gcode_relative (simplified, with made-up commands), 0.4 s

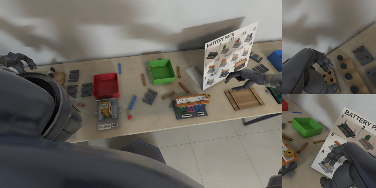R 604 -296 993, -8 32 -94, 55 80 23, 34, tips 15 22 124, 23 71 125, 6 71 125, -10 40 66, -21 39 59. L 253 691 1058, 0 0 -100, -84 -54 0, 36, tips 15 -22 125, 24 -73 126, 6 -73 125, -10 -40 66, -22 -39 60. Base. Head 22 62. Camera 93 24 1557, 43 17 -88, 37 -93 0

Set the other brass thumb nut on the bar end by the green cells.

T1 G91 G1 X0.0 Y0.0 Z0.0 A0.0 B0.0 C0.0 S33.9
T2 G91 G1 X-72.0 Y51.3 Z-34.7 A-0.1 B0.1 C3.0 S35.8
